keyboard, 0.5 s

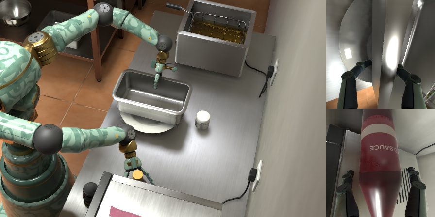R -21 1245 675, 25 64 -73, 95 0 33, 83, tips 0 -50 96, 0 49 97. L 39 1283 1149, -11 91 -40, -24 -41 -88, 28, tips 0 20 96, 0 -19 97. Camera 1365, 4 78 63, 100 -5 0

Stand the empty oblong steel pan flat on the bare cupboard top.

R> f2 s2 x31 thumb 0 17 0 index 0 -21 0 L> x1
